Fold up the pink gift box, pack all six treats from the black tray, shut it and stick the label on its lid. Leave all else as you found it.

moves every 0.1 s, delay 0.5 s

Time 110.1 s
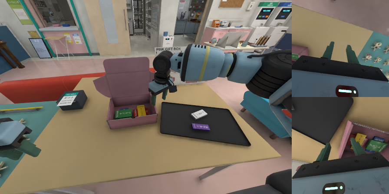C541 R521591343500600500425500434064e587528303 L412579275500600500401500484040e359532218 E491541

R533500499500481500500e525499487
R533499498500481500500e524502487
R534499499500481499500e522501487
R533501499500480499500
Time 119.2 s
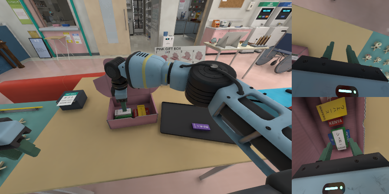C541 R476592338500600501515501401053e545532304 L412578275500600500401500484040e359532218 E491541

R551500490499503500500e550496493
R552501491499503499500
R551501491500504499500
R551501490500504500500
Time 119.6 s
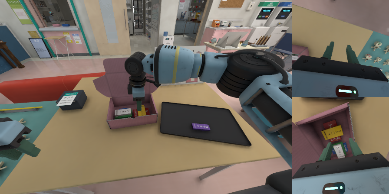C541 R499590333499600501508501400053e569528306 L412578275500600500401500484040e359532218 E491541

R551500490499504500500
R551500491499504500500e544501478
R550502491500504499500e541501476
R550505491500504499500e541504473
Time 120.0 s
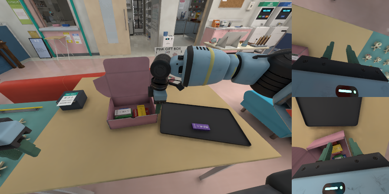C541 R519590330500600500504501400053e591527302 L412578275500600500401500484040e359532218 E491541

R550509490499503500500e538509472
R548514491499503500500e534511472
R547520491500504499500e531512471
R545523491500504499500
